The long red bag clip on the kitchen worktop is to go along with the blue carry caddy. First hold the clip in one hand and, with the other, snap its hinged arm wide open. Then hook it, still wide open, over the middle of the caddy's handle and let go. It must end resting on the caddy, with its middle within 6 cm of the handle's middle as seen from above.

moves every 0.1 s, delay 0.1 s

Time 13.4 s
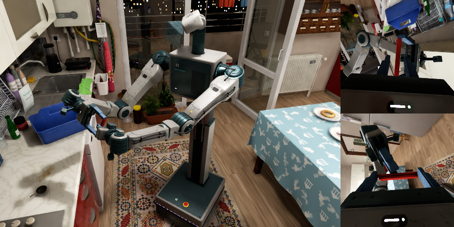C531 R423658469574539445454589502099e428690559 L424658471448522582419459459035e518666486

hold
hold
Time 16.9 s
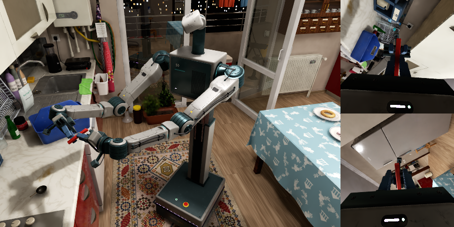C531 R396660449559511420525592531011e423682557 L403658452412508547476408470011e518667487

hold
hold
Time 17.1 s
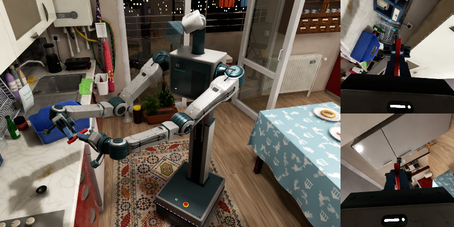C531 R396660449559511420525592531010e423682557 L403658452412508547476408469011e518667487

R501499502501503501500
R499499504502506502500
R497498507503512504500
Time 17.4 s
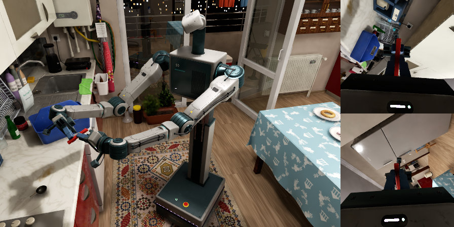C531 R396660449558511420525592531010e424683557 L403657452412507548476408469011e518667487

R495497510504517505500
R495497513505521506500
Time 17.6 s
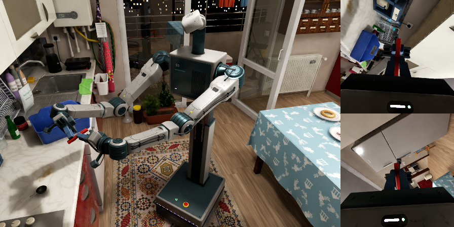C531 R395660450553514416524592531010e424687560 L403658452412507548476408469011e518666487

R495496515505522507500
R496496515505522507500
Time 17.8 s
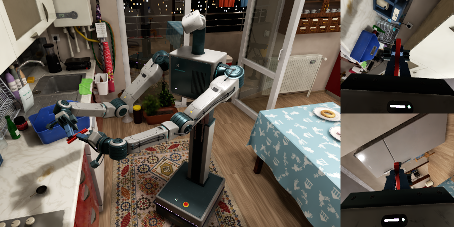C531 R394660452542519411525592531010e425691564 L403658452412507548476408469011e518667487

R497496515505522507500
R498496515505522507500
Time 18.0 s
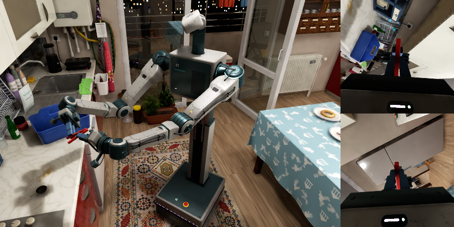C531 R393659455530523408524592531010e426695567 L403657452412507548476408469011e518667487

R499495515506522507500
R500495515505522507500
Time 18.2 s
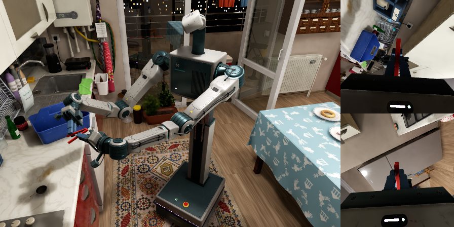C531 R393659457518527405524592531010e428698569 L403658452412507548476408469011e518667487

R501494515505522507500
R502494515505522507500
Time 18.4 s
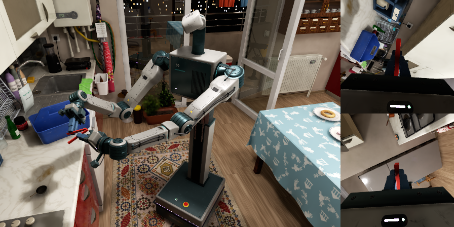C531 R393658459508530405524592532010e429699569 L403658452412507548476408469011e518667487

R503494515505522507500
R504494514505522506500
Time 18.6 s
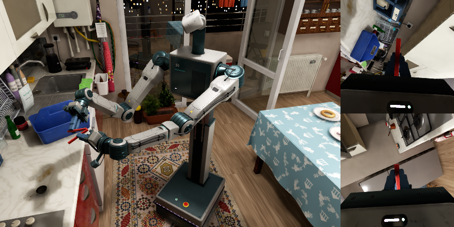C531 R393657461495533406524592531010e431701569 L403657452412507548476408469011e518667486

R505494514505522507500
R506493513505522507500
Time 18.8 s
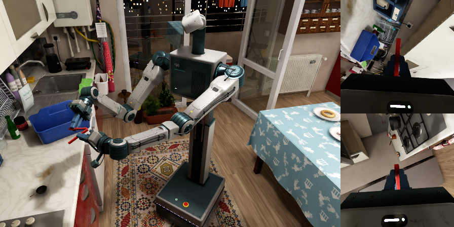C531 R393656464479537409525592531010e437704566 L403657452413507548476408469011e518666486

R507493513505522507500
R508493512505522507500
